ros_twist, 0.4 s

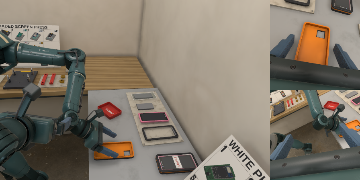R 434 -72 283, -15 86 -48, 99 13 -8, 110. L 580 108 39, 75 24 -62, 30 -95 0, 94. Camera 703 -432 625, -9 86 -51, 98 16 8

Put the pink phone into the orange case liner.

right_twist: {linear: {x: 0.000, y: 0.000, z: 0.000}, angular: {x: 0.00, y: 0.00, z: 0.00}}
right_gripper: {position: 0.110}
left_twist: {linear: {x: 0.063, y: 0.150, z: 0.101}, angular: {x: 0.00, y: 0.00, z: 0.02}}
left_gripper: {position: 0.085}
